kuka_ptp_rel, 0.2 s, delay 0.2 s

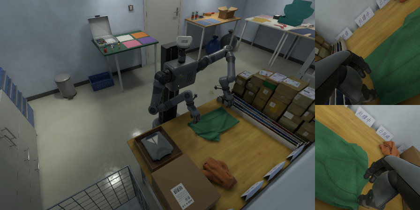R joints 7 27 -37 142 -1 -104 48, 427 -120 93, 0 1 -100, 100 -4 0, 40, tips 17 18 124, 26 74 125, 6 75 125, -15 75 121. L joints 55 105 -64 134 -118 48 -121, 440 247 93, 0 1 -100, -100 3 0, 40, tips 17 -19 124, 26 -75 124, 6 -75 125, -15 -75 121. Torso joints 546. Base. Camera 1049 -859 1103, -63 38 -68, 52 85 0

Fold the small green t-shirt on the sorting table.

R: PTP_REL {A1 3.31, A2 -1.17, A3 1.42, A4 -3.30, A5 1.72, A6 -0.10, A7 -0.64}
R: GRIP(39.9)
L: PTP_REL {A1 0.91, A2 -2.61, A3 0.65, A4 -3.51, A5 1.58, A6 1.27, A7 -2.36}
L: GRIP(39.5)
